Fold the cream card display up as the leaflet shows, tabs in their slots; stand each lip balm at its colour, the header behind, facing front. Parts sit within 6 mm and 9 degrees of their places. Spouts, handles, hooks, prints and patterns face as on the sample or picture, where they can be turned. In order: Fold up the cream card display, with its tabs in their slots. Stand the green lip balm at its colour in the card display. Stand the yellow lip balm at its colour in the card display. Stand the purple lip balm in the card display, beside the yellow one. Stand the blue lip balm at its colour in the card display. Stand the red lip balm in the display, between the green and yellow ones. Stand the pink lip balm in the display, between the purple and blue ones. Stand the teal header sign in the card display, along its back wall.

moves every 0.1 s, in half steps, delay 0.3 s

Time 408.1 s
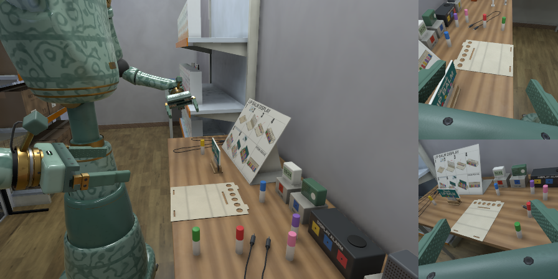C519 R452554368573526564564508424110e369501376 L472565521527540412404519479110e388520574

hold
L501498498501502498500
L505492486505508488500
L512480468509520473500e522498498
L521468447517534454500e539494500
L527456431523546436500e553490498
L526446419527558421500e564488498
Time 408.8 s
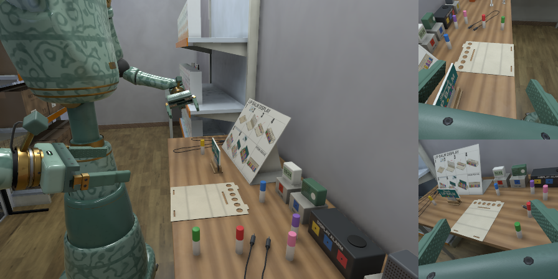C519 R452554368573526564564508424110e369501376 L473563518525541412405529487110e390520574

L522440411531568407500e572482498
L516438411533576396500e578474498
L510436413533582388500e582468497
L504442420533586388500e582462497
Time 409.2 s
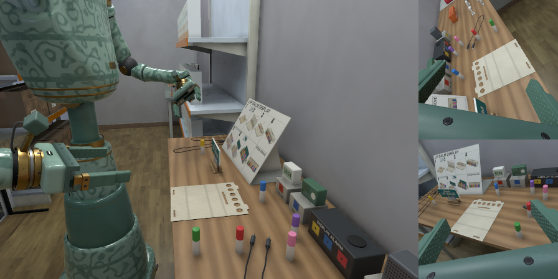C519 R452554368573526564564508424110e369501376 L479553501513548413439573531110e404517573

L498448430531588389500e578458498
L493456442530586395500e572456498
L490466455528580404500e564456498
L489474468525574415500e554456500
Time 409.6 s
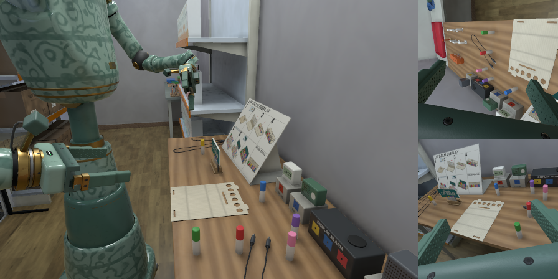C519 R452554368573526564564508424110e369501376 L480540483506562422537572559110e421509572

L490482478521564430500e544462501
L492488486517550448500e535468499
L496492493513534463500e523478500
L498494499508518481500
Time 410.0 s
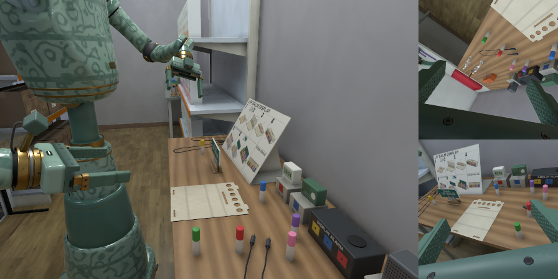C519 R452554368573526564564508424110e369501376 L478535476508573432593518531110e432500572

L498498499
L500498500500502500500
hold
hold
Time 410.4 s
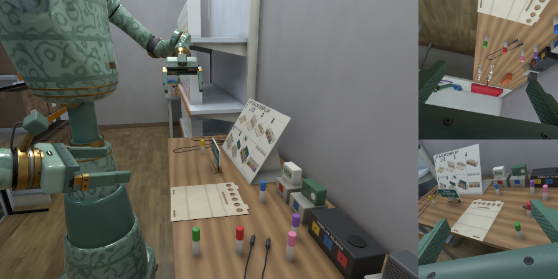C519 R452554368573526564564508424110e369501376 L478534474510576435599500515110e436497572

hold
R504498501
R516494504502502499500
R529492509502504499500e508500498
R545488513504506501500e512498497
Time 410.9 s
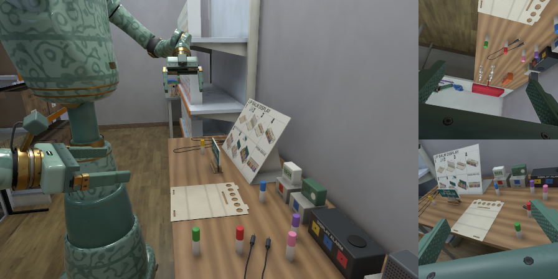C519 R452554368573526564564508424110e369501376 L478533474509576435599500514110e436497572

R558482516506508500500e517500495
R569478519510510499500e522500496
R581472524513514501500e526500495
R588468529515516502500e530498494
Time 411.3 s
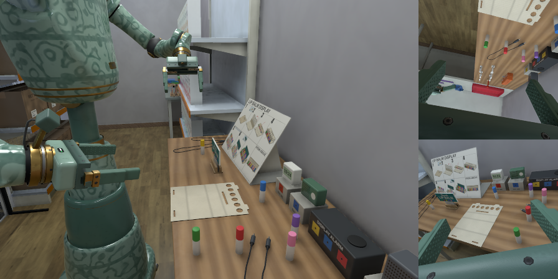C519 R460552370575524562561510422110e372501375 L478533475509576435599500514110e436497572

R595462533520518505500e533496493
R599456538527520507500e535496493
R600454542531522508500e538494494
R597454547537524513500e540492494
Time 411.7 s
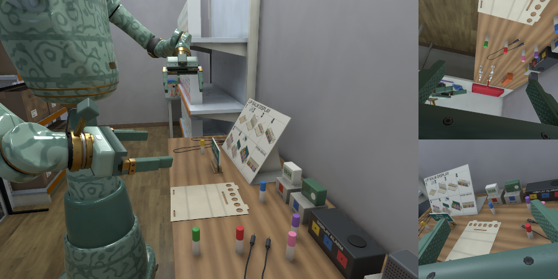C519 R477546375580519556553519417110e378500374 L478533474509576435599500514110e436497572

R591456548540526518500e539488492
R582462553543528524500e539486492 L498500501
R572472555547528529500e541484489
R559484559550528534500e541482489
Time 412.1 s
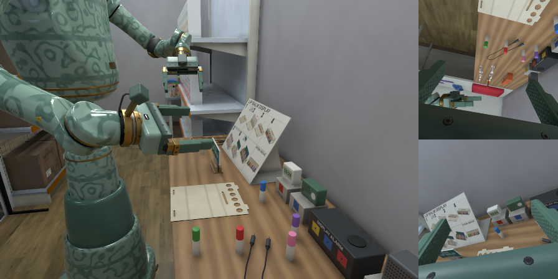C519 R499537384588513546537543418110e387499372 L478533474509576435599500514110e436497572

R544498559550530541500e541478489
R528510559550530547500
R509522560548532549500
R493534560543532555500
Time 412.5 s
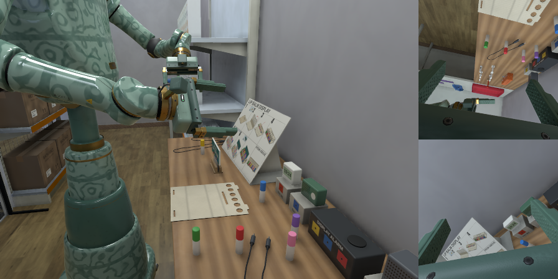C519 R513532396592520533508574433110e396495371 L478534474509576435599500515110e436497572

R481540563538532558500
R469540564534532559500e546478500
R457536571528528561500e551476505
R449526573523524562500e554476509
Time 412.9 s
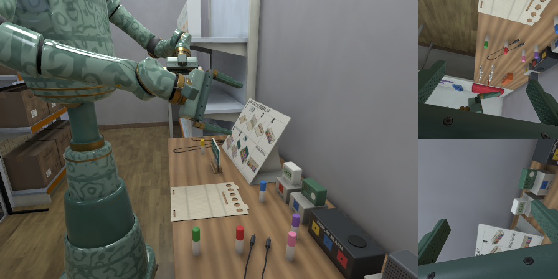C519 R515537409587544522465587465110e404491370 L478534475509576435599500514110e436497572

R439518576516518560500e555478514
R434508573509512558500e554478515
R432498565502506553500e554476517
R430490558497502550500e552474517
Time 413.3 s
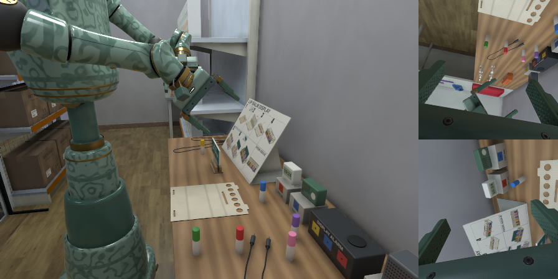C519 R505544424564574518426566492110e414486371 L478534474509576435599500514110e436497572

R431484545493498545500e546472517
R432480534490494540500e541472516
R438478524488494534500e537474515
R446478516487492528500e533478514
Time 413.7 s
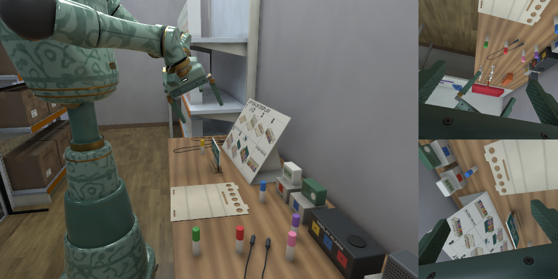C519 R491543437534593516406535497110e425481375 L478534475509576435599500514110e436497572

R453478508486492524500e528478513
R462480504487492520500
R471482501490494515500
R480486501492496510500
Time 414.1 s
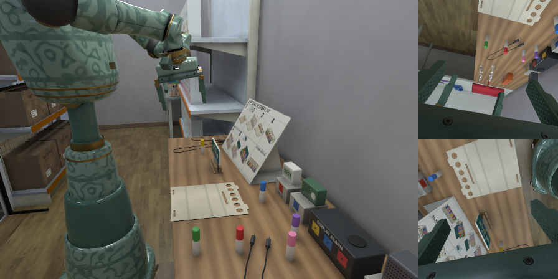C519 R478539441511599508401512490110e432476378 L478534474509575435599500514110e436497572

R485492500496496507500
R494496500
hold
hold
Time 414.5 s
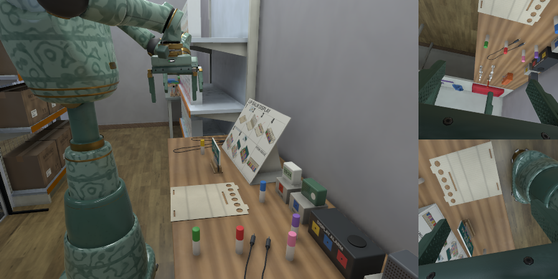C519 R472536441501600500401501486110e434473379 L478534475509575435599500514110e436497572

R500502500 L500502500
R500506500e502504499 L500508500e502504501
R498516501e504512499 L498516501e505512503
R498524501e504522499 L498524501e505522505
R500532500e504530499 L500532500e505530503
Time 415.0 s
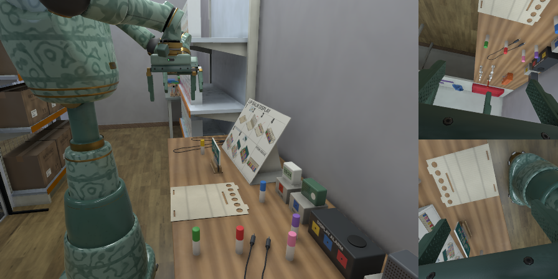C519 R472536441500600500401500485110e435473379 L478534474509575435599500514110e436497572

R500540500e504536499 L500540500e503536503
R500546500e502542499 L500546500e502542501
R500554500e502548501 L498554501e501546502
R500552500e502548501 L498552501e502544501
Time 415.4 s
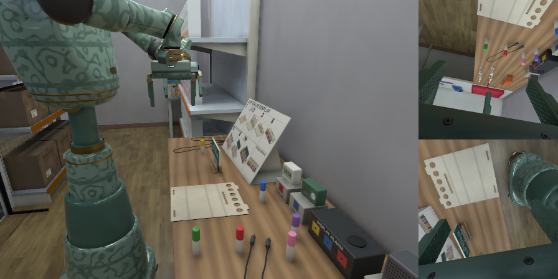C519 R472542441500600500401500485110e435479379 L478540475509575435599500515110e437504573

R498548501e502544499 L500546500e502542501
R498542501e502542499 L500542500e502542501
R498538501e504540499 L500540500e504540501
R500540500e504540499 L500540500e505540503
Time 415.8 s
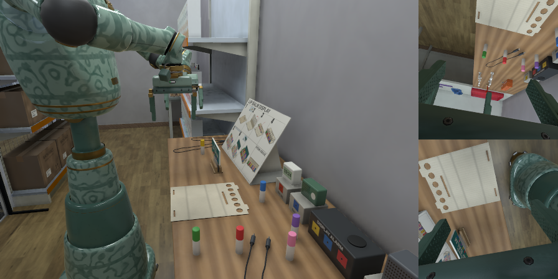C519 R472553441500600500401500485110e435489379 L478551475509575435599500514110e437513573

R500544500e504542499 L500542500e505542503
R500542500e504542499 L498542501e505544503
R500540500e504542499 L498542501e505544503
R498544501e504544499 L498544501e502544501
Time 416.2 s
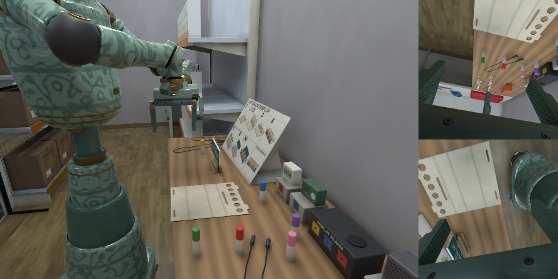C519 R472562441500600500401500485110e436498379 L478560475509575435599500515110e438522573

R498544501e504542499 L500544500e504542501
R500538500e504540499 L500540500e505540503
R500538500e506540498 L498538501e505542503
R500540500e506542498 L498540501e505542503
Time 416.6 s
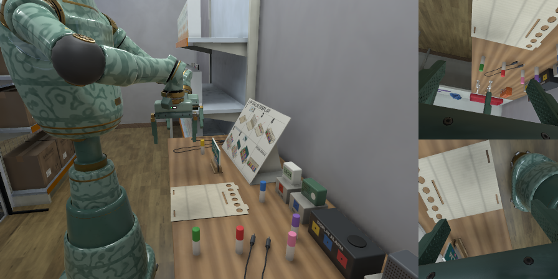C519 R472572441500600500401500485110e437507378 L478570475509575435599500514110e439531574

R498542501e506542498 L500540500e507542502
R498542501e506542498 L500542500e507542502
R500542500e506542498 L500542500e505544503
R500542500e506544498 L500542500e505544503
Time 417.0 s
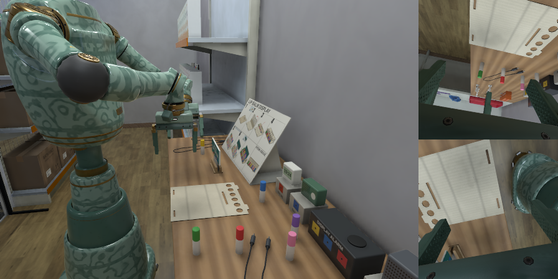C519 R472580441500600500401500485110e438516378 L478579475509576435599500514110e440540574

R500542500e506542498 L500540500e507542502
R499540498e508540498 L498540501e507542504
R498540499e507542496 L498540501e507544504
R498542501e508544498 L500542500e507546502
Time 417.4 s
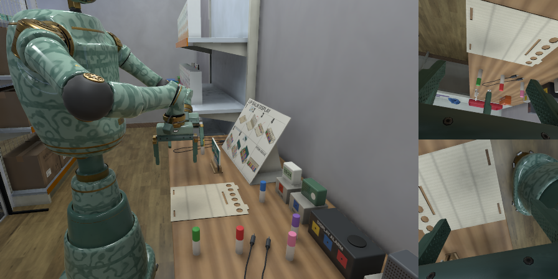C519 R472590442500600500401500485110e439525377 L478588475509576435599500515110e441549575

R500542500e508544498 L500542500e509544502
R500542500e508544498 L500542500e509544504
R498538501e510542497 L498538501e509542504
R498532501e510538497 L498534501e512540505
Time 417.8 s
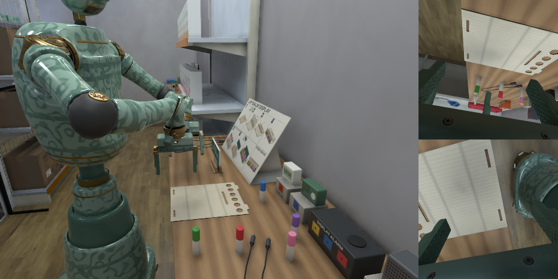C519 R472599441500600500401500485110e440534376 L478597475509576435599500515110e443559576

R500526500e511532495 L498526501e514534505
R500518500e508522498 L500518500e511524503
R500508500 L500508500e507510502
hold
